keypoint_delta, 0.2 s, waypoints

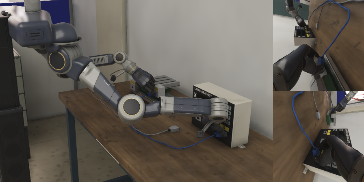R 331 645 1325, 57 75 33, -51 1 86, 13, tips 16 28 124, 16 67 125, 6 45 62, -10 43 55, -22 42 50. L 73 623 1744, 57 77 28, -43 -1 90, 13, tips 19 -28 124, 16 -67 125, 6 -45 62, -10 -42 56, -22 -42 51. Base. Camera 702, 0 33 94, 100 1 0

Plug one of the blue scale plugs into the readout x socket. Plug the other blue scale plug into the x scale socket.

R506502501495497514508497492t503533486i505467485m500499501r500500500l500500500 L503502500507498492496499516t502467487i504533486m500500500r500500500l501501501
